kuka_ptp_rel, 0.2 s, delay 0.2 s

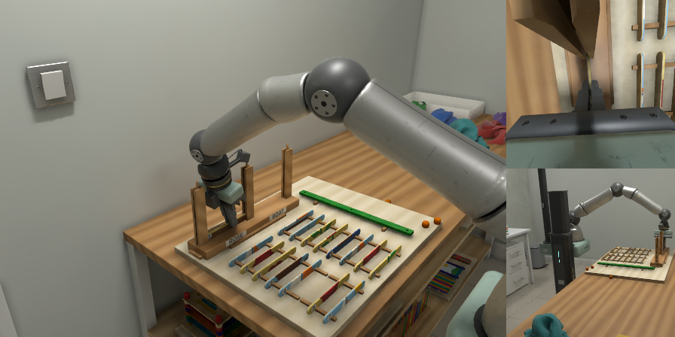R joints 72 55 -16 71 -3 57 -81, 78 -638 62, -28 0 -96, -2 100 0, 3. Torso joints 487. Base. Camera 667 26 593, -65 -64 -40, -70 72 -2

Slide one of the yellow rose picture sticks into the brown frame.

GRIP(19.8)
